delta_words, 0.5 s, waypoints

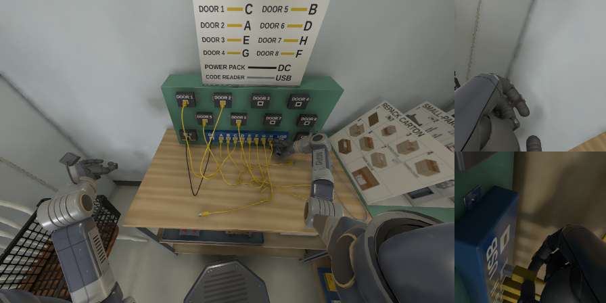R 223 569 567, -87 3 50, 4 100 1, 2, tips 18 34 107, 18 58 108, 7 44 63, -10 43 56, -22 42 51. L -424 426 334, 17 53 83, 97 3 -22, 15, tips 17 -26 107, 17 -68 108, 7 -44 74, -10 -40 66, -21 -39 59. Base. Head -9 48. Camera 648, 0 74 67, 100 0 0

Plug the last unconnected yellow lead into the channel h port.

R away 8 tipaway 0 close 2t501521487i505479484m500501500r500500500l500500500 L right 0 tipaway 0 open 1t500500500i500500500m500500500r500500499l500500500 B500500500 E499500
